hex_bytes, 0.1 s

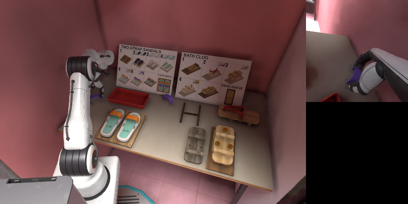R -428 858 984, 0 100 0, -93 0 -36, 63, tips 22 23 177, 33 108 178, 8 107 178, -14 57 85, -30 57 77. Base. Camera 902, -3 68 73, 100 4 0

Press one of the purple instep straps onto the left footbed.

8107F77D080080280EA528008008008008008008008008008018047E97FD8077ED800800800
